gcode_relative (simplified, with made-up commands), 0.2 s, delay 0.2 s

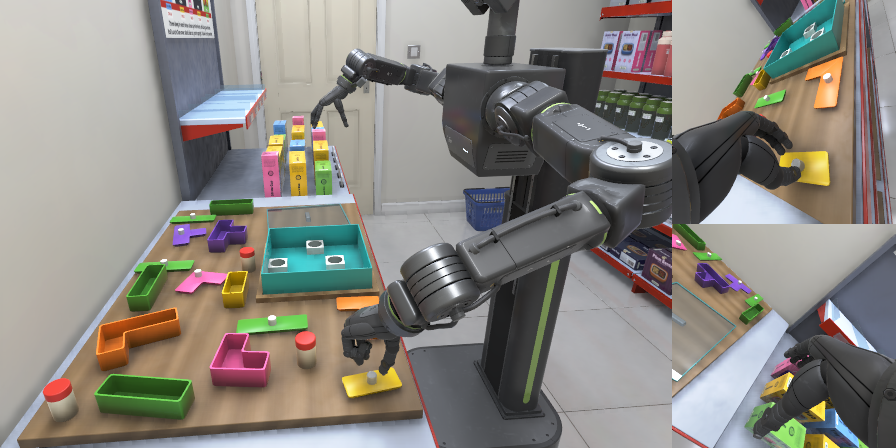R 418 -335 242, 0 0 -100, 100 0 0, 81, tips 13 -10 103, 18 89 104, 3 90 105, -11 90 102, -24 88 86. L 412 527 62, 0 0 -100, -71 71 0, 24, tips 13 -21 105, 20 -57 105, 5 -57 105, -8 -34 55, -17 -33 50. Base. Camera 492 1006 490, -6 -91 -40, -100 7 -2

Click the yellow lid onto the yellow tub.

T2 G91 G1 X0.0 Y0.0 Z0.0 A0.0 B0.0 C0.0 S23.4
